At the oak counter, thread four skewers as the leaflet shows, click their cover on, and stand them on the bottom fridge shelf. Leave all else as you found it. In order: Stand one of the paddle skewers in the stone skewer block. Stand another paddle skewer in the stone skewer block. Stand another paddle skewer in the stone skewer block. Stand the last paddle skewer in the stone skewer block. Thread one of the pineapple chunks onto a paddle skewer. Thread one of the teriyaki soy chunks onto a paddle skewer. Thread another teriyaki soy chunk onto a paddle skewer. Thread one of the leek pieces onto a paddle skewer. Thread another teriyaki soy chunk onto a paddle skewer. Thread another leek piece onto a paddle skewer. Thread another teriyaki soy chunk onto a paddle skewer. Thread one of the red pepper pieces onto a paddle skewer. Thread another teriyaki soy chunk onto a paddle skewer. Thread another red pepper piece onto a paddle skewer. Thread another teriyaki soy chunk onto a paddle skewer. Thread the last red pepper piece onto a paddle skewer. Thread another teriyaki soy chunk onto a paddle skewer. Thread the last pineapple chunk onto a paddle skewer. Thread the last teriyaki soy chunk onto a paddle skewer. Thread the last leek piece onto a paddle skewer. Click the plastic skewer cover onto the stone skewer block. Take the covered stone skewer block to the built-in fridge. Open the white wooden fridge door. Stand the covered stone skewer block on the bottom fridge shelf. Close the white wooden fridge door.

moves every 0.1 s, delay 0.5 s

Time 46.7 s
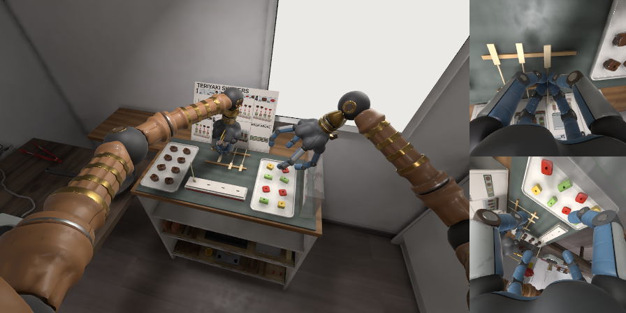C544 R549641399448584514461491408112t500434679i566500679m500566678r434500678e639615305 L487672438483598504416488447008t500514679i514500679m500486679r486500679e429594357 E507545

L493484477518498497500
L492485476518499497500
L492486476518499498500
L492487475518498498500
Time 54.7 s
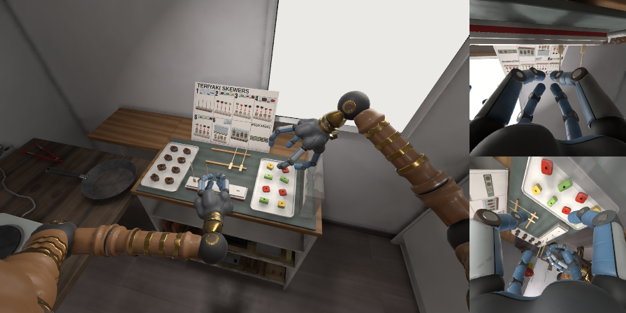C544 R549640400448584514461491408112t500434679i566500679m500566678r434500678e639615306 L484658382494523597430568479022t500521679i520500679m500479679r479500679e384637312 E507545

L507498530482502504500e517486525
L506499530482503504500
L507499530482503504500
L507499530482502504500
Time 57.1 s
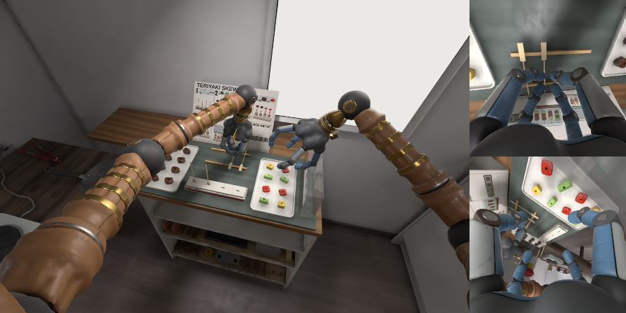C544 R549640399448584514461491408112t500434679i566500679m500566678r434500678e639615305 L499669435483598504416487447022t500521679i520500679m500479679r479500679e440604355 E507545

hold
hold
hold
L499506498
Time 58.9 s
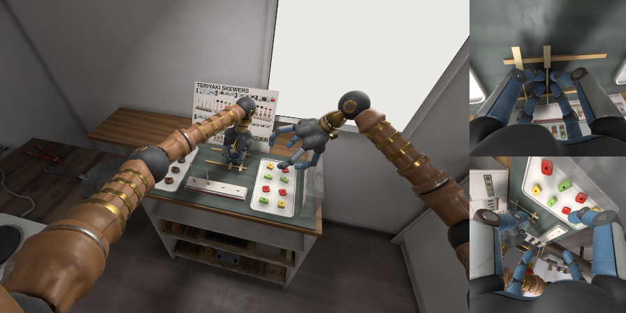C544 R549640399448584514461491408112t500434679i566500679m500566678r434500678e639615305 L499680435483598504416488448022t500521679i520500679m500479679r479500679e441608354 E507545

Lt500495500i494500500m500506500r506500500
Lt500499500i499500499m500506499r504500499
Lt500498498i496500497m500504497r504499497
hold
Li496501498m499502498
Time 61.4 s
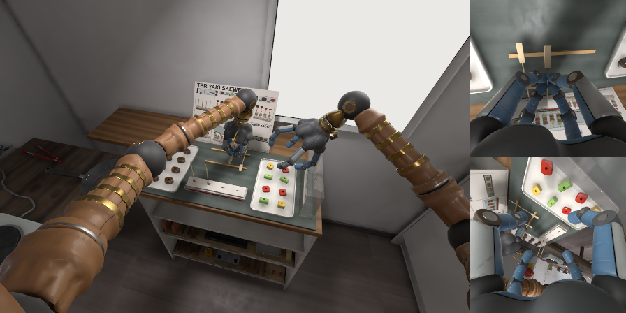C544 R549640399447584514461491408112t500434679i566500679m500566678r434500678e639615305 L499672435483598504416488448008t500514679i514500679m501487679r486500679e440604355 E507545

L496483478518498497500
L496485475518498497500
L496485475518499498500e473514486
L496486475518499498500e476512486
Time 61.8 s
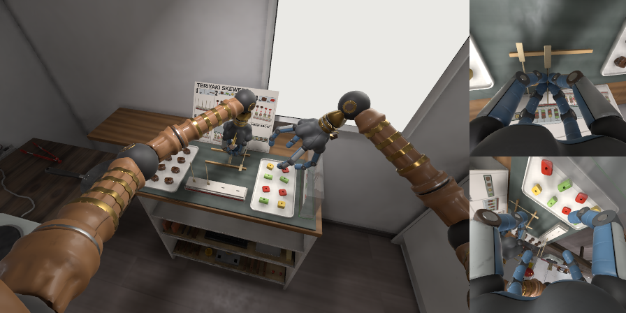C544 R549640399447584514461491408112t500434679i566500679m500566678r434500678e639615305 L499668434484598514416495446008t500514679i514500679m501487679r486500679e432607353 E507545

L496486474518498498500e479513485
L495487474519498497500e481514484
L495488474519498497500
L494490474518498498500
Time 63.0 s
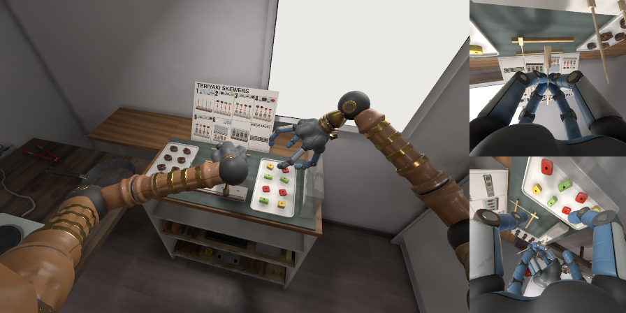C544 R549640400447584514461491408112t500434679i566500679m500566678r434500678e639615306 L494648404490554584422548460008t500514679i514500679m501487679r486500679e398628331 E507545

L497507487510499498500
L497508490509499499500
L497508492508499499500e500512490
L498510493505500499500e500516485
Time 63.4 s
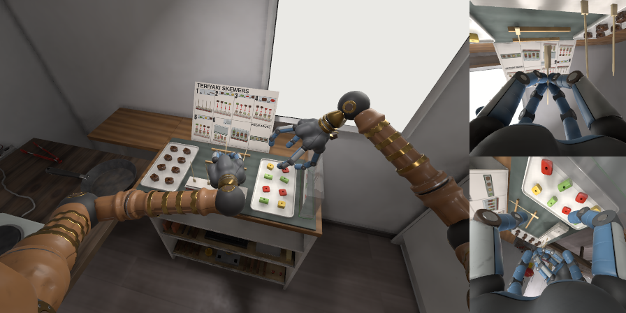C544 R549640400447584514461491408112t500434679i566500679m500566678r434500678e639615306 L492646397490537592424557469008t500514679i514500679m501487679r486500679e396630328 E507545

L499511494503500500500e500514486
L499510497e501508492
L499509499i498501499m498502499r503500499
L499506499
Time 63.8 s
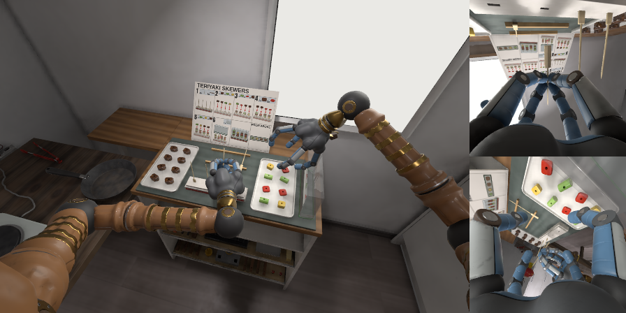C544 R549640400448584514461491408112t500434679i566500679m500566678r434500678e639615306 L491648392489523597425562477008t500514679i514500679m501487679r486500679e395632326 E507545

L500503499
hold
hold
L499499499
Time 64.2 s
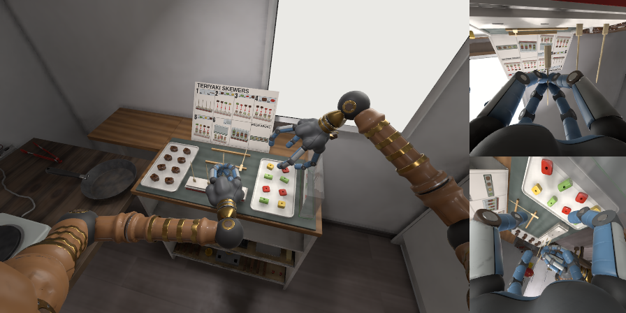C544 R549640400448584514461491408112t500434679i566500679m500566678r434500678e639615306 L490653390488517598426564480008t500514679i514500679m501487679r486500679e395638320 E507545

hold
hold
hold
L500502499
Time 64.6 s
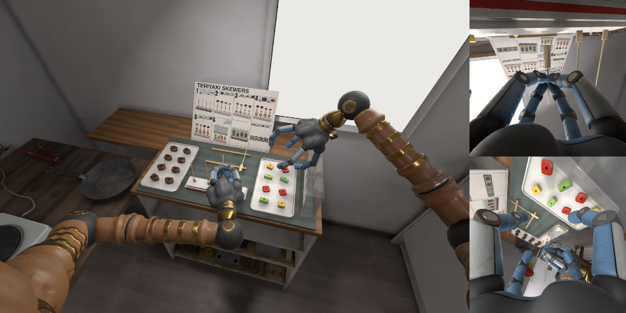C544 R549640400448584514461491408112t500434679i566500679m500566678r434500678e639615306 L491655390488517598426564480008t500514679i514500679m500487679r486501679e395638320 E507545

L500505499
L499506499r503498498
L499505499
L499504499
L499504499
L499504499
L500504499
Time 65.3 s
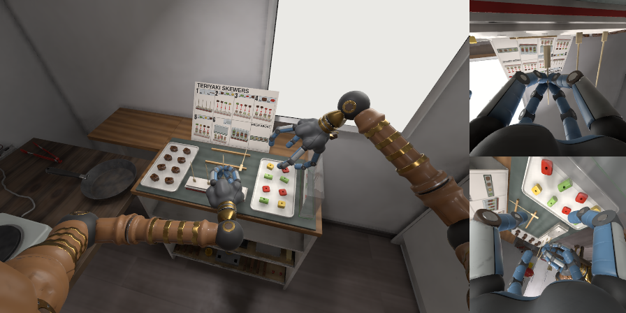C544 R549640400448584514461491408112t500434679i566500679m500566678r434500678e639615306 L491656390488517598426564480008t500514679i514500679m500487679r486501679e395639319 E507545

L500503499
L500503499
L499502499
L499501499
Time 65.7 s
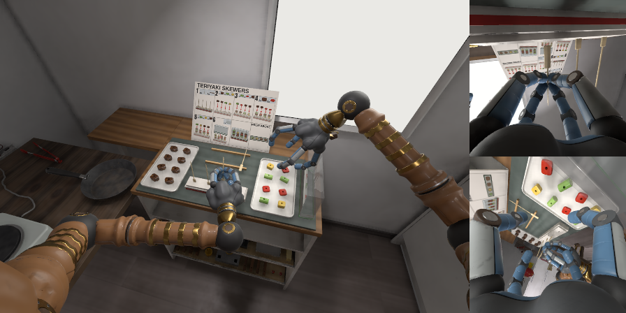C544 R549640400448584514461491408112t500434679i566500679m500566678r434500678e639615306 L490658390488517598426564480008t500514679i514500679m500487679r486501679e395639319 E507545

hold
hold
hold
L499500498502500499500
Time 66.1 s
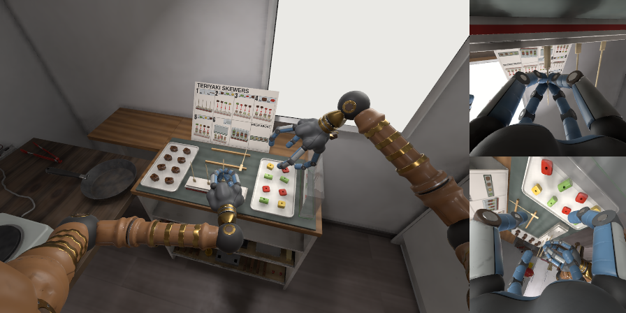C544 R549640400448584514461491408112t500434679i566500679m500566678r434500678e639615306 L491660390488517598426564480008t500514679i514500679m500487679r486501679e395640318 E507545

L498500497504500499500
L498501495505500499500
L498502495506500499500
L498503495506500499500
L499504495506500499500e501509491
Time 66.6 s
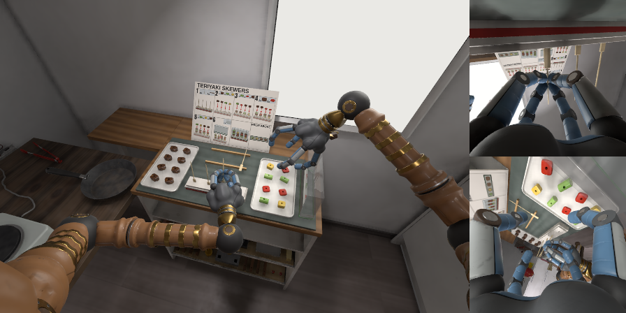C544 R549640400448584514461491408112t500434679i566500679m500566678r434500678e639615306 L490660390488517598426564480008t500514679i514500679m500487679r486501679e395640318 E507545

L499505496506500499500e501513486
L499505495505500499500e501511487
L499505497e501506493
L500505498
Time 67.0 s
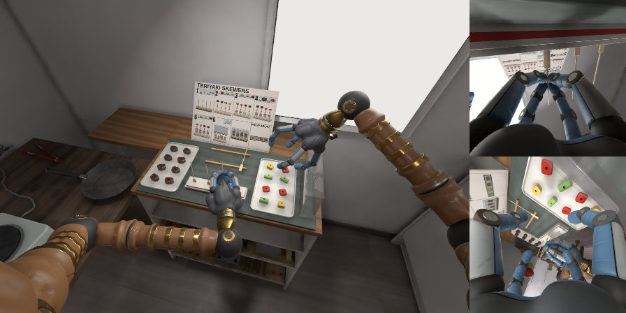C544 R549640400448584514461491408112t500434679i566500679m500566678r434500678e639615306 L490661389489511599427566484008t500514678i514500679m500487679r486501679e395641317 E507545

L499504500
L499503500
hold
hold
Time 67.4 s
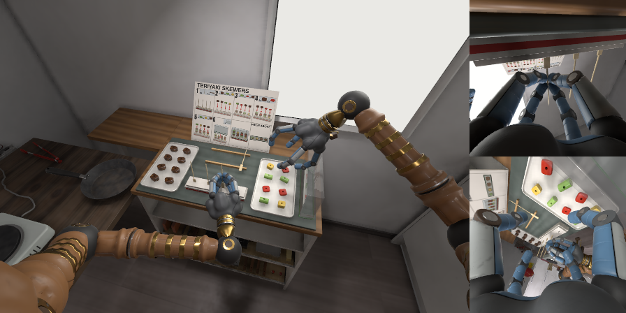C544 R549640400448584514461491408112t500434679i566500679m500566678r434500678e639615306 L489663387489503599428568490008t500514678i514499679m500487679r486501679e395645313 E507545

hold
Lt500499499m500501499r502499499
Lt500499500i499500500m500500501r501500500
Lt500501500i501500500m500499500r499500500
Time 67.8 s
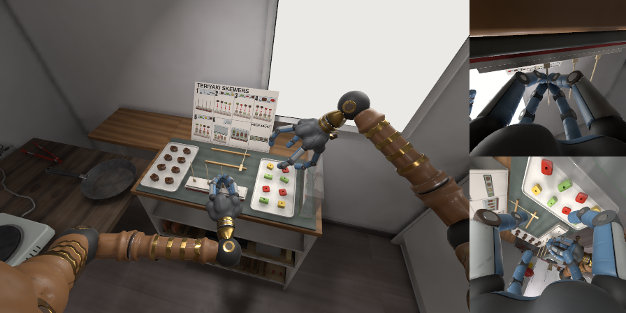C544 R549640400448584514461491408112t500434679i566500679m500566678r434500678e639615306 L489665387489502599428568490008t500514678i514499679m500487679r486501679e395645312 E507545

Lt500502500i502500500m500498500r498500500
Lt500503500i503500500m500498500r497500500
Lt500503500i504500500m500497500r497500500
Lt500505500i505501500m500495500r495499500
hold
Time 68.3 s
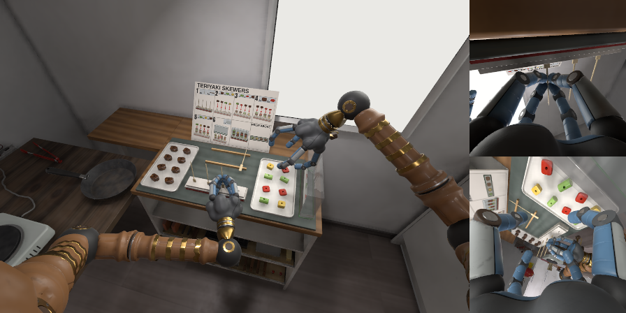C544 R549640400448584514461491408112t500434679i566500679m500566678r434500678e639615306 L490665387489502599428568490008t500514678i514499679m500486679r486501679e395645312 E507545

Lm500496500
hold
L500499494
L501497485
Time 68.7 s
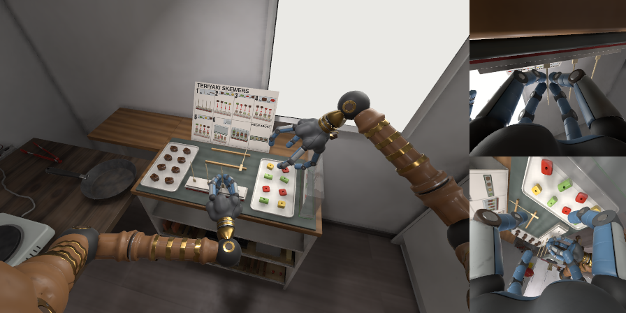C544 R549640400448584514461491408112t500434679i566500679m500566678r434500678e639615306 L490665387489502599428568490015t500518678i518499679m500483679r482501679e395645312 E507545

L505492480498501499500
L512488481493502499500
L519485485488502498500
L524482489485503497500
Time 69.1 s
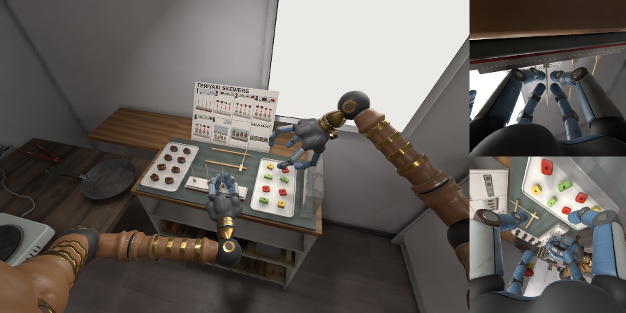C544 R549640400448584514461491408112t500434679i566500679m500566678r434500678e639615306 L490665387489502599428568490022t500520678i520500679m500479679r480500679e395645312 E507545

L525483496483504498500
L523485503482504499500
L518489511482503500500e521504508
L514492518482503502500
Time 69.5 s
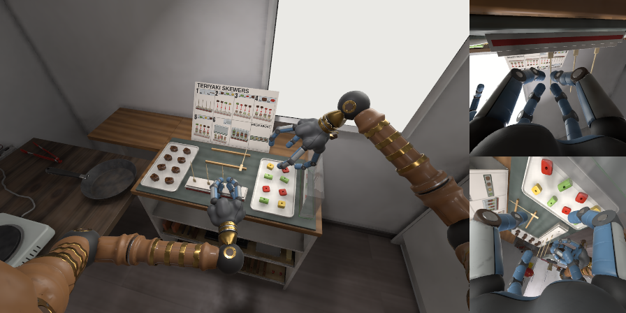C544 R549640400448584514461491408112t500434679i566500679m500566678r434500678e639615306 L494662380491510599428568487022t500521678i520500679m500479679r480500679e396647311 E507545

L510495524482503504500
L508498528482502504500
L507499530482502504500e521487525
L507499531482503504500e519482529
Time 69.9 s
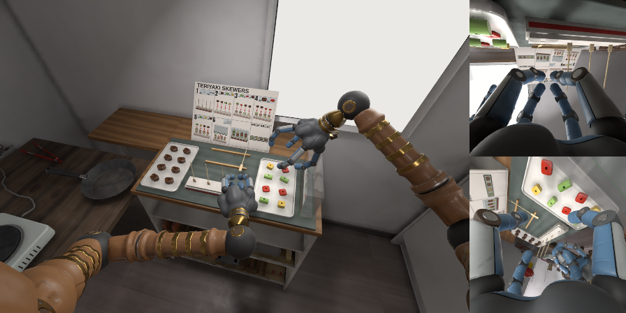C544 R549640400448584514461491408112t500434679i566500679m500566678r434500678e639615306 L504656379496536593429565472022t500521678i520500679m500479679r479500679e404651311 E507545

L507498531483503504500e520479529
L506499531482502504500e521477529
L505500531482502504500e521475529
L504502530482502504500e520474527
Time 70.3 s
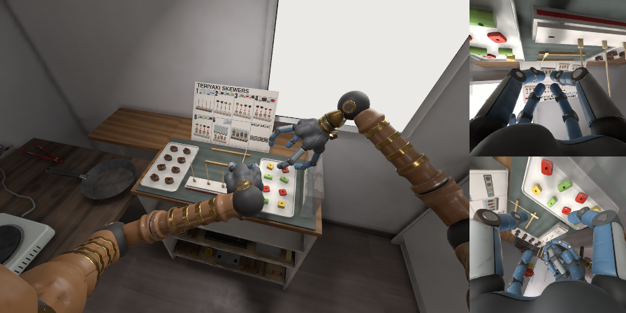C544 R549640400448584514461491408112t500434679i566500679m500566678r434500678e639615306 L509656390496560580425551458022t500521678i520500679m500479679r479500679e414650318 E507545

L502503529483502504500e520474524
L501504528484502503500e520474522
L500506526485502503500
L498507524486502503500
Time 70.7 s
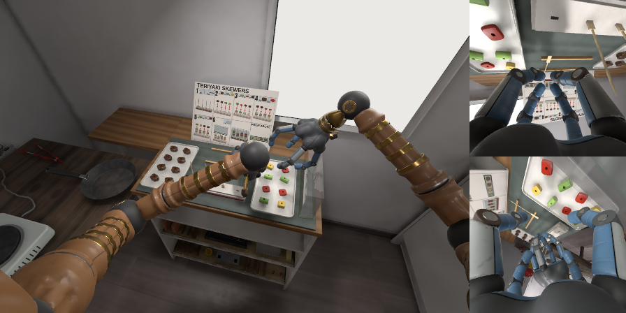C544 R549640400448584514461491408112t500434679i566500679m500566678r434500678e639614306 L512657404493580560421533448022t500521678i520500679m500479679r479500679e423641331 E507545

L497507522487501502500
L497506520488501502500
L497506518489502502500
L497506516491501502500
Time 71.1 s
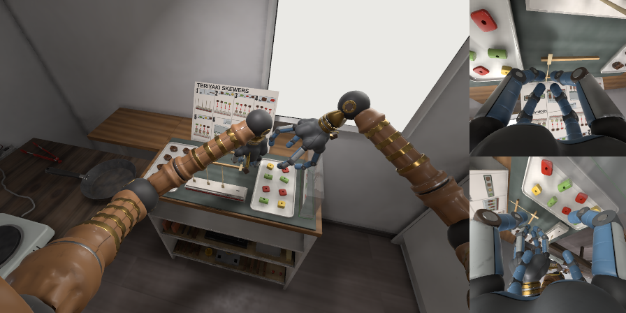C544 R549640399448584514461491408112t500434679i566500679m500566678r434500678e639614306 L513659416490592537418513444022t500521678i520500679m500479679r479500679e432629342 E507545

L498505514492501502500
L498505511493501502500
L498507508495501501500
L498509506
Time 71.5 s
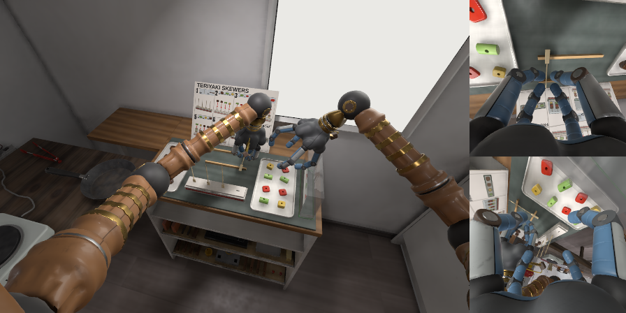C544 R549640399448584514461491408112t500434679i566500679m500566678r434500678e639615305 L512663425486597518417498445022t500521678i520500679m500479679r479500679e441620348 E507545

L499510504500500500500
L499509502
L499506500
L499503500
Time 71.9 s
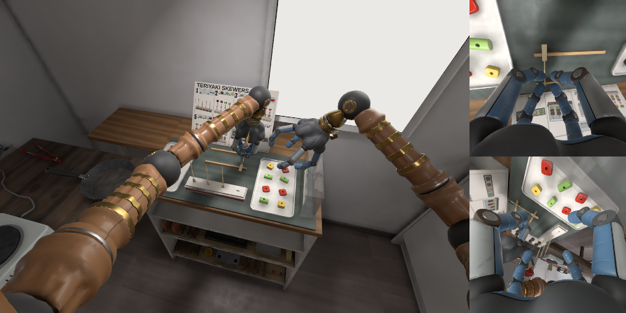C544 R549640399448584514461491408112t500434679i566500679m500566678r434500678e639615305 L511666431483598505416488447022t500521678i520500679m500479679r479500679e449611352 E507545

L499501500
L499500499
hold
hold
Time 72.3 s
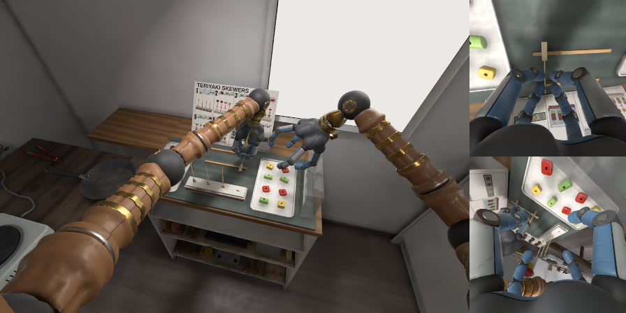C544 R549640399448584514461491408112t500434679i566500679m500566678r434500678e639615305 L511671433483598504416488447022t500521678i520500679m500479679r479500679e453610353 E507545

L499506498
L499514498500501500500
L499515498
L499512498
L499509498
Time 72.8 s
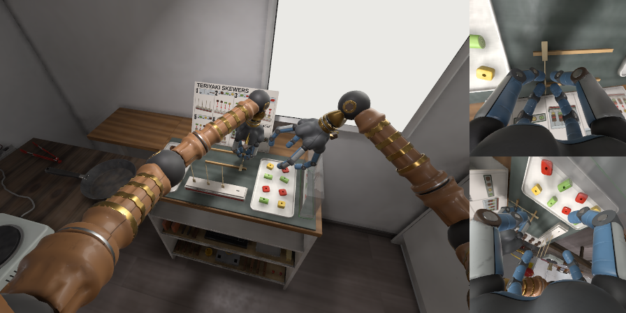C544 R549640399447584514461491408112t500434679i566500679m500566678r434500678e639615305 L511672433483598504416488447022t500521678i520500679m500479679r479500679e453611352 E507545

L499507498
L499504499
L499502499
hold
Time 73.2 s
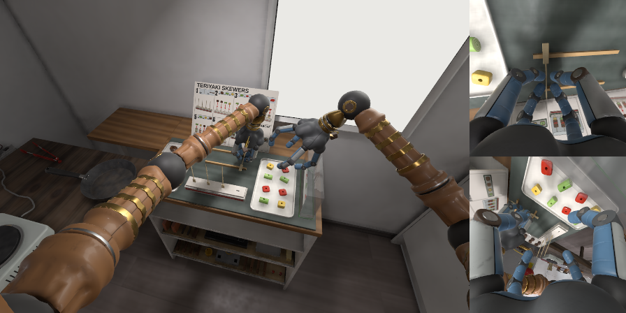C544 R549640399447584514461491408112t500434679i566500679m500566678r434500678e639615305 L511677433483598504416488448022t500521678i520500679m500479679r479500679e453613351 E507545

hold
hold
Lt500496500i495500500m500505500r505500500
hold
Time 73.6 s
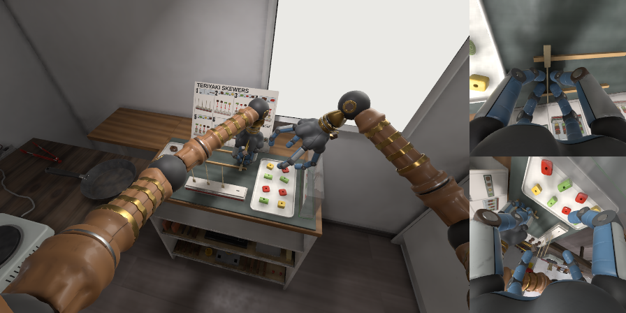C544 R549640399448584514461491408112t500434679i566500679m500566678r434500678e639615305 L511680433483598504416488448022t500521678i520500679m500479679r479500679e454614351 E507545

Lt500496501i495500500m500505500r506500500
Lt500496501i494500500m500506500r506500500
Lt500495500i495500500m500506500r506500500
Lt500494499i494500499m500506499r506500499
Lt500497498i496500497m500504497r504500497
Lr504499497
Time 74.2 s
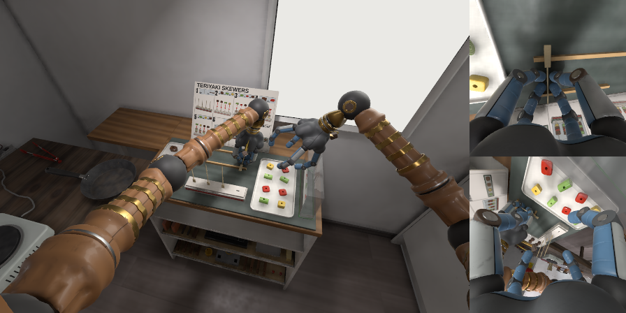C544 R549640399447584514461491408112t500434679i566500679m500566678r434500678e639615305 L511680433483598504415488448016t500518679i518500679m500482679r482500679e454614351 E507545

Li497501497m499503497
Lr503499498
L499497498
L499494498
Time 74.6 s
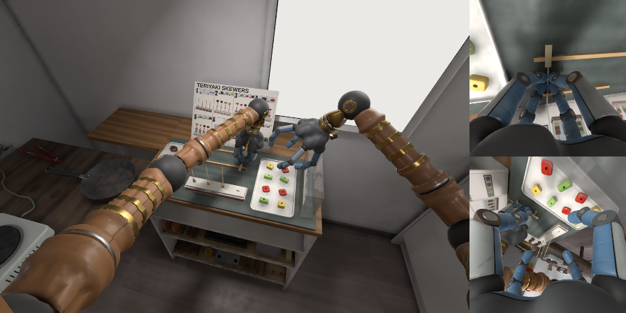C544 R549640399447584514461491408112t500434679i566500679m500566678r434500678e639615305 L512680433483598504415488448008t500514680i514500680m501486680r487500680e454614351 E507545

L499490499
L498487499e502490505
L498486499
L499487499
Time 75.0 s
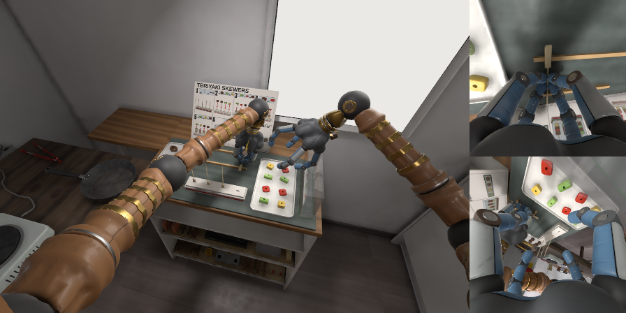C544 R549640399447584514461491408112t500434679i566500679m500566678r434500678e639615305 L511680432483598504415488448008t500514679i513499678m501486679r487500679e454614351 E507545

L499490499
L499493499
L498495499
L499496499i497502499r504498498
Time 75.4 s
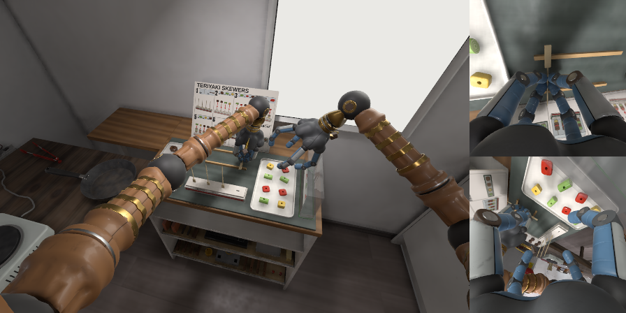C544 R549640399447584514461491408112t500434679i566500679m500566678r434500678e639615305 L512677432483598504415488448008t500514679i513499678m501486679r487500679e453613352 E507545

hold
hold
hold
L498494497503499499500
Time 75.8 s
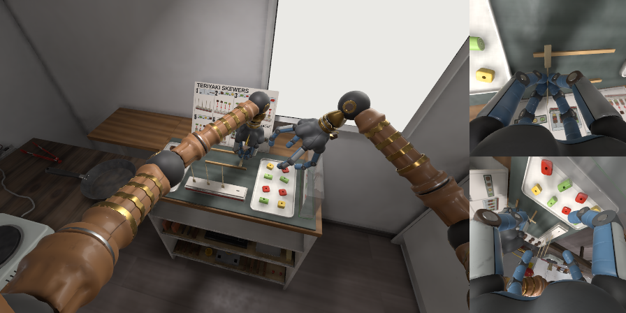C544 R549640399447584514461491408112t500434679i566500679m500566678r434500678e639615305 L512673432483598504415488448008t500514679i513499678m501486679r487500679e452611352 E507545

L497489494507499499500
L497486489511499498500
L498483485515499498500
L498482480517499498500
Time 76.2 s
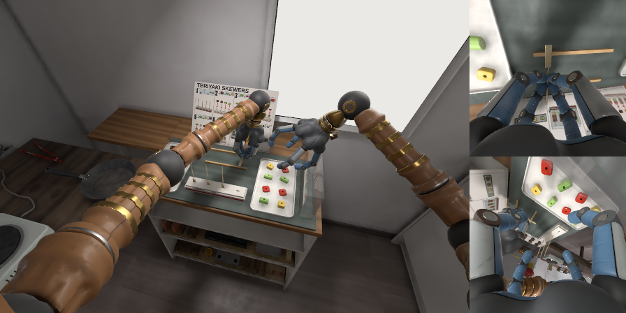C544 R549640399447584514461491408112t500434679i566500679m500566678r434500678e639615305 L512672432483598504415488448008t500514679i514500679m501486679r487500679e452611353 E507545

L499483477518499497500
L499485475518498497500
L499485474518498497500m498502499e479519485
L499486474518498498500e480517485
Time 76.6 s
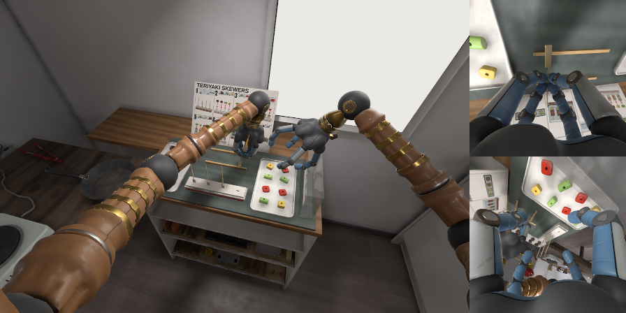C544 R549640399447584514461491408112t500434679i566500679m500566678r434500678e639615305 L511668431485598514416494446008t500514679i514500679m501486679r487500679e446615351 E507545

L498486474519498498500e483518485
L497487474519498497500
L496488474518498497500
L495489474518498498500
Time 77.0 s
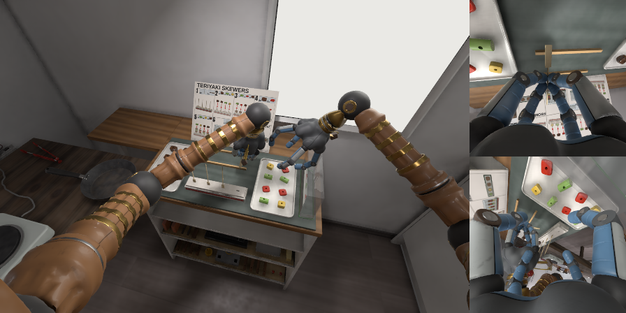C544 R549640399447584514461491408112t500434679i566500679m500566678r434500678e639615305 L511660422488591540417513445008t500514679i514500679m501486679r487500679e433626344 E507545

L495491474518498498500
L494492475518498498500e486511485
L494493476517498498500e486508487
L494494478516498498500
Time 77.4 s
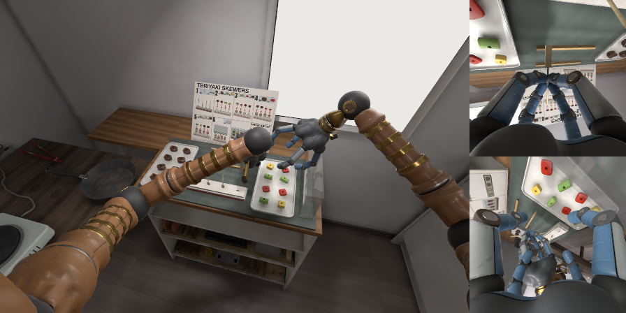C544 R549640399447584514461491408112t500434679i566500679m500566678r434500678e639615306 L511653412490576564420532450008t500514679i513500679m500486679r487500679e425635336 E507545

L494495479515498498500
L495498482513499498500
L496501484512499498500
L496504485511498499500
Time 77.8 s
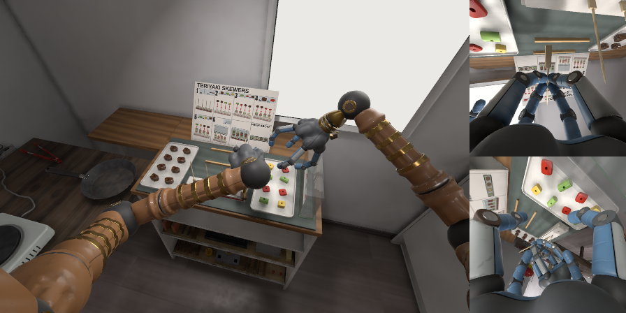C544 R549640400447584514461491408112t500434679i566500679m500566678r434500678e639615306 L509648401491554584423549460008t500514679i513500679m500486679r487500679e416642327 E507545

L496506487510498499500
L496508490509499499500
L497509492507499499500e496509488
L498509494505499499500e499513485
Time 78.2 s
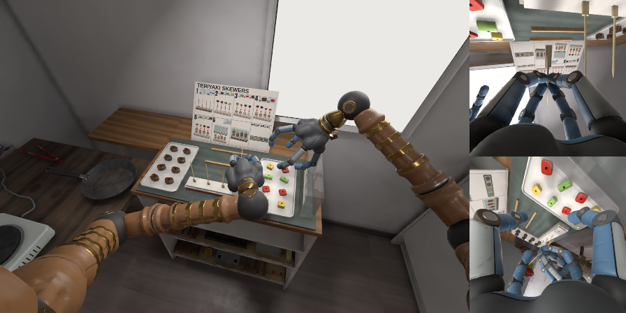C544 R549640400447584514461491408112t500434679i566500679m500566678r434500678e639615306 L507646393491535593425559470008t500514679i513500679m500486679r487500679e412645322 E507545

L499510495503500500500e499512485
L499510497
L499509498
L498506499
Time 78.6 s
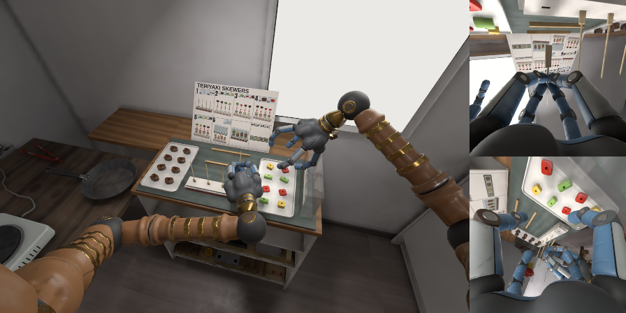C544 R549640400447584514461491408112t500434679i566500679m500566678r434500678e639615306 L506648388490523597426564477008t500514679i513500679m500486679r487500679e410647320 E507545

L499503499
hold
hold
hold
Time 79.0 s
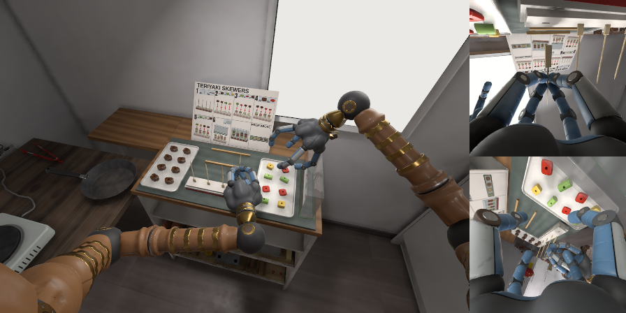C544 R549640400447584514461491408112t500434679i566500679m500566678r434500678e639615306 L506652387490518598427565480008t500514679i513500679m500486679r487500679e410651314 E507545

L499502499
L500505498
L500505498
L500504498
L500504499
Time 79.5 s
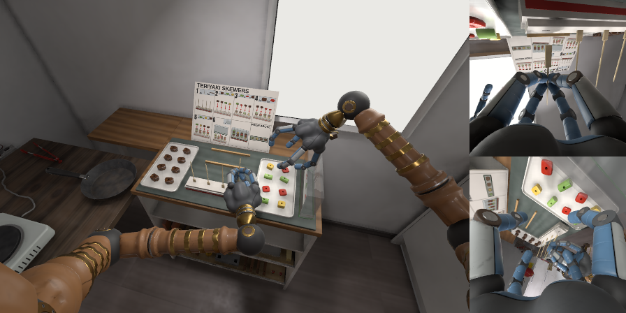C544 R549640400448584514461491408112t500434679i566500679m500566678r434500678e639615306 L506654387490518598427565480008t500514679i513500679m500486679r487500679e410652314 E507545

L500504499
L499504499
L499504499
L499503499
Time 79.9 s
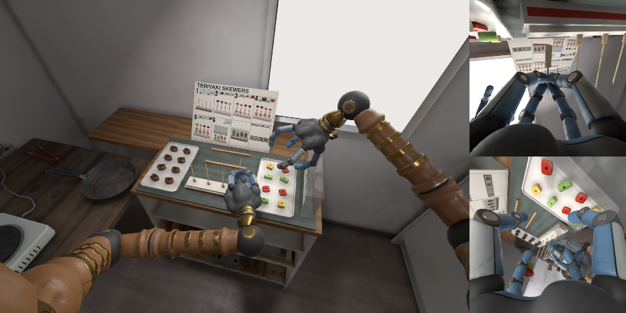C544 R549640400448584514461491408112t500434679i566500679m500566678r434500678e639615306 L506656386490518598427565480008t500514679i513500679m500486679r487500679e410652313 E507545

L499503499
L499502499
L500502499
hold
